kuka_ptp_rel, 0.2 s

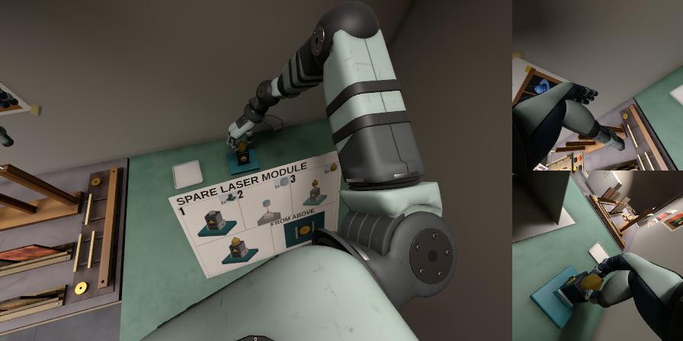R joints 119 17 -4 88 -38 -31 -79, 507 -192 111, -1 0 -100, 12 99 0, 23, tips 11 20 104, 20 56 105, 6 56 104, -8 34 51. L joints 169 -14 -21 103 -28 -28 11, 524 211 426, 0 0 -100, -100 0 0, 81, tips 13 10 103, 18 -89 104, 3 -89 105, -11 -90 102. Torso joints 768. Base. Head -29 60. Camera 113 -34 684, 43 -24 -87, -48 -88 0

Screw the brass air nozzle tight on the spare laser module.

R: PTP_REL {A1 5.26, A2 1.41, A3 2.13, A4 12.73, A5 10.50, A6 20.24, A7 13.77}
R: GRIP(8.3)
R: SET_thumb({thumb_x 1.2, thumb_y 4.4, thumb_z -1.8})
R: SET_index({index_x -0.7, index_y -1.8, index_z -0.1})
R: SET_middle({middle_x -0.7, middle_y -1.5, middle_z -0.2})
R: SET_ring({ring_x 0.0, ring_y 0.0, ring_z -1.7})
L: PTP_REL {A1 -0.15, A2 0.00, A3 0.05, A4 -0.16, A5 0.04, A6 -0.03, A7 0.07}
